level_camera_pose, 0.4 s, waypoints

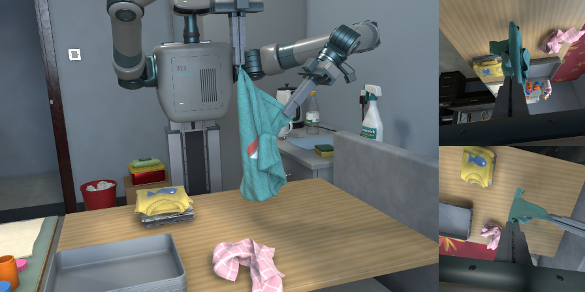R 49 26 1079, 0 100 0, 94 0 33, 2. L 178 174 1122, -67 71 -21, 30 1 -95, 3. Base. Camera 478, -1 23 97, 100 5 0
R512506520500600500594500533002 L544543531433571479530501405003 B500500500

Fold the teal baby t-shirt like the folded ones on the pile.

R512508517500600500580500560006 L551538529445582483529500404002
